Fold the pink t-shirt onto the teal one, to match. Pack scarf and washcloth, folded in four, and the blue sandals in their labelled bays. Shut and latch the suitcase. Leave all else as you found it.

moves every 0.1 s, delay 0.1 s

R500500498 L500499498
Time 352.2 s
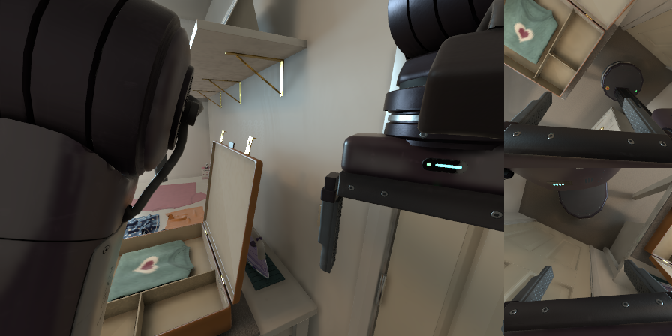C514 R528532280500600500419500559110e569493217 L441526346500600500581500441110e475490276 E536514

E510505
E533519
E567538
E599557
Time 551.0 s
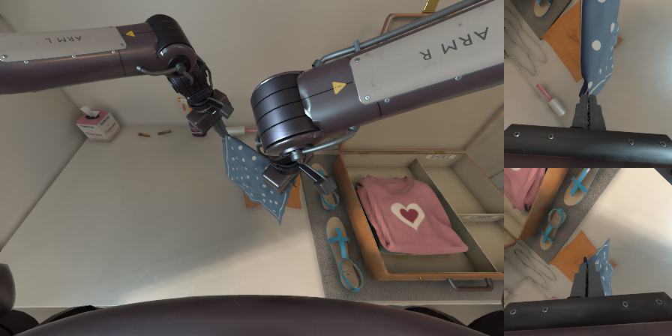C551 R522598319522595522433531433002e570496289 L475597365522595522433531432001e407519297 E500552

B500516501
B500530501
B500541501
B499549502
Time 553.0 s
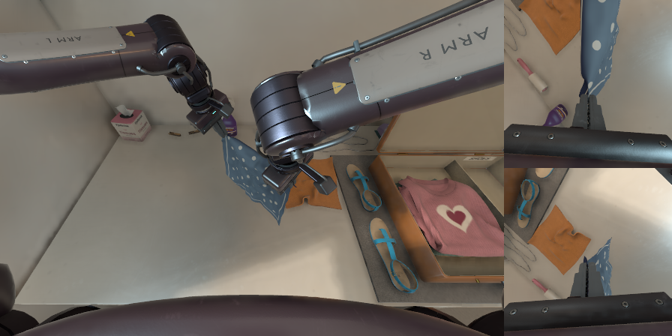C551 R522598319522595522433531433002e570496289 L475597365522595522433531432001e407519297 E500552

hold
hold
hold
hold
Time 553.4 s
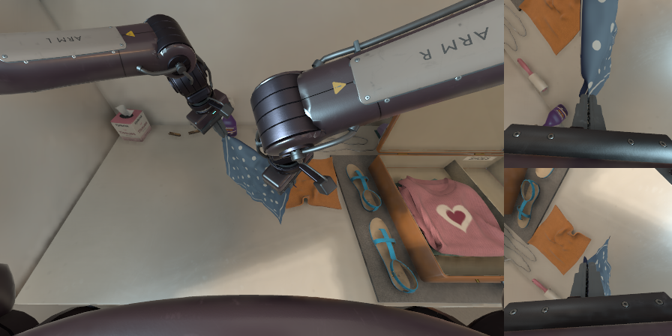C551 R522598319522595522433531433002e570496289 L475597365522595522433531432001e407519297 E500552

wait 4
R501500499 L500500499
R502503500 L502503500
R504507500 L505507501
R505511501499501501500 L507511502499501501500
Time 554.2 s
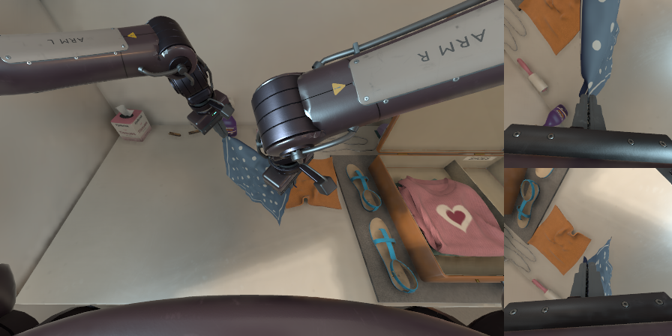C551 R523599319522595522433531433002e570497289 L476599365522595522433531432001e408520298 E500552

R506513501499501502500 L507514502499501502500
R505514501 L506515502499501502500
R504515500499501501500 L504515501
R502515499499501501500 L502514500499500501500
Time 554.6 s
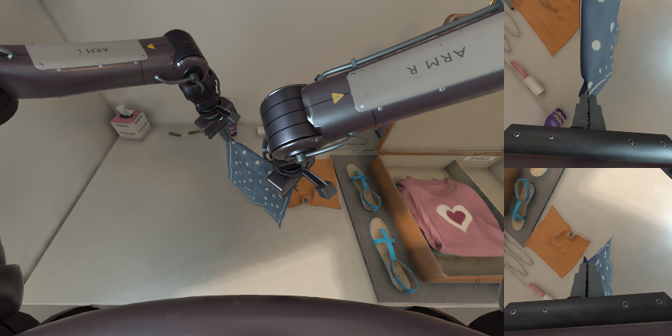C551 R524606320521596520432529433002e571501292 L479606366520596520432529433001e411522301 E500552

R500515498 L501515499
R500515498500500501500 L500516498500501501500
R499515497499500502500e497508506 L498516497500501501500
R498515497 L498515496
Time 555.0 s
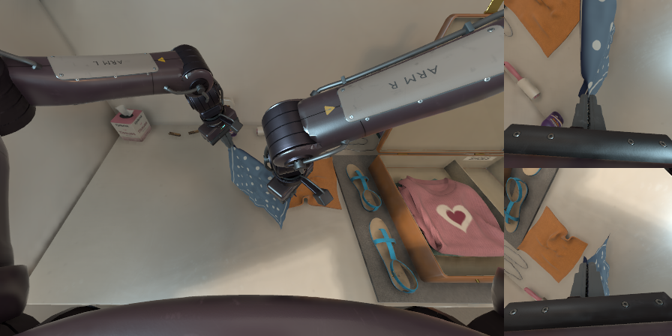C551 R524613319519596519431527433002e571504295 L479613366519596519431527433001e413526303 E500552

R498515496 L497515496499500501500
R496514495500500501500 L496514495
R494514493499500501500 L495513493
R493513492 L493512491
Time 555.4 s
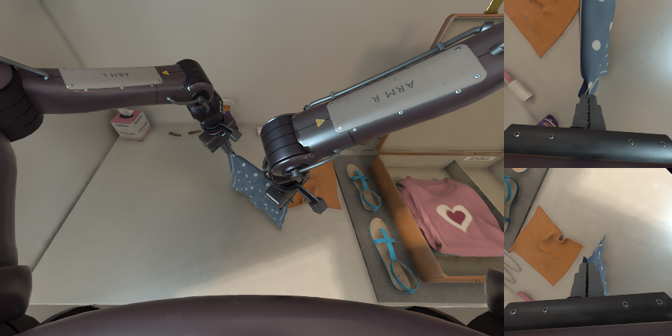C551 R523620318518597518431525432002e569508298 L477620364518597518431525433001e412529303 E500552

R492512490499500501500 L491512490499500501500
R491511490 L491511490
R492511490 L492511491499500501500e497502499
R492511491499500501500 L492511491
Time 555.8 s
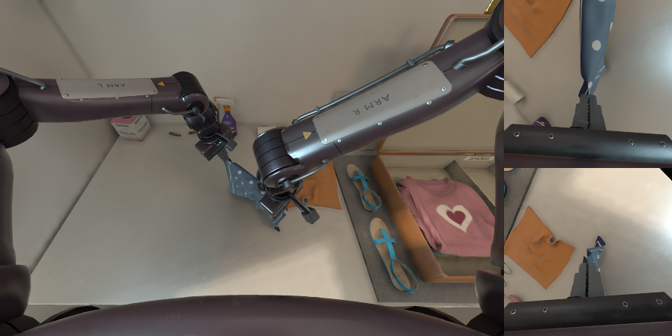C551 R519625314517597517431524432002e565512301 L473625361517597517431524432001e409530303 E500552

R491511491 L492510490
R491510490 L492510490499500501500
R491510489500500501500 L491510490
R492510490e489506504 L491510490
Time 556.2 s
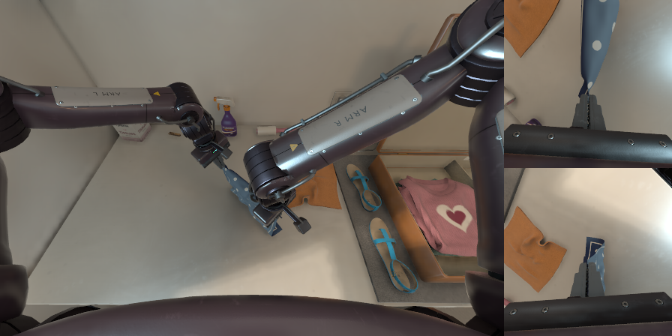C551 R515630310516597516430523432002e561515303 L469630357516597516430522432001e406532301 E500552

R492510490499500501500 L492510490499500501500
R492510490 L492510489
R492511490499500501500 L492511490
R491511490 L491510490500500501500
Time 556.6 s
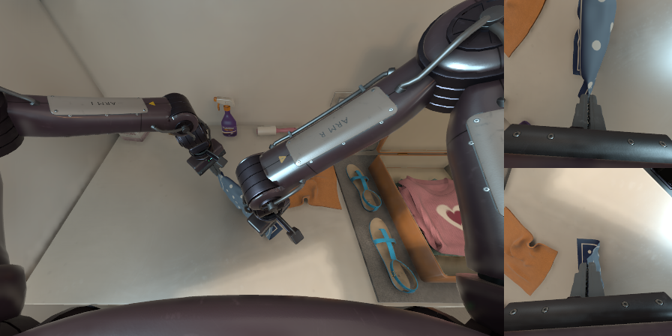C551 R511636306515598515430521431002e556519305 L465636353515598515430521431001e403534300 E500552

R491510490499500501500 L492510490499500501500
R492510490e497515506 L492510490499500501500
R492510490499500502500e499521506 L492511490499500501500
R492511490e496518505 L492511490499501502500
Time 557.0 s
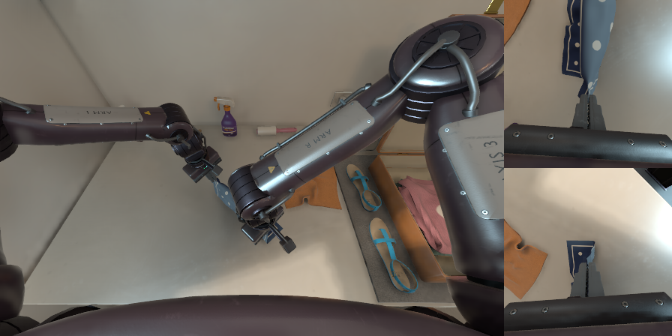C551 R507640302514598513430519431002e553525308 L461640349514598514430519431001e400536299 E500552

R493511491499500501500 L492510490
R492511490499500501500 L492510490499500501500
R492511490499501502500 L491510490
R492510490 L492510490499500501500
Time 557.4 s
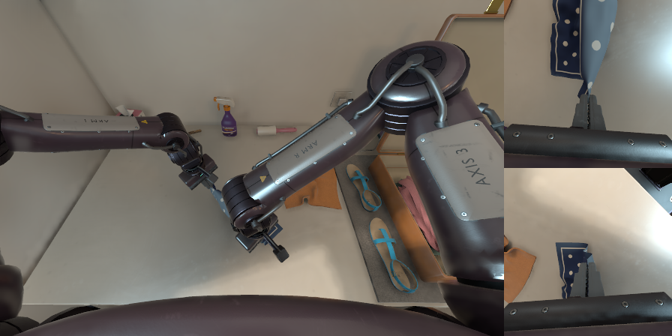C551 R503645299512599512429517431002e549531309 L457645345512598512430517431001e398538297 E500552

R492510490499500501500e496517503 L492510490499500502500
R492509490499500501500e498522503 L492509490
R492509490e495518502 L492509490499500501500
R492508490500500501500e493512501 L492508490e495508497
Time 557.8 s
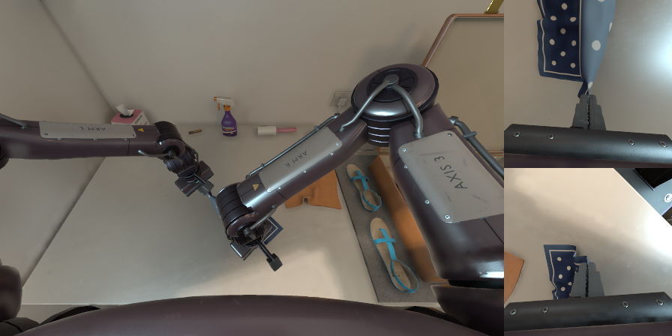C551 R499649295511599511429515431002e547538310 L453649341511599511429515431001e396540296 E500552

R492508490499500501500 L492507490499500501500e492510495
R494506492 L494506492
R497504494 L497503495
R499502497 L499501497
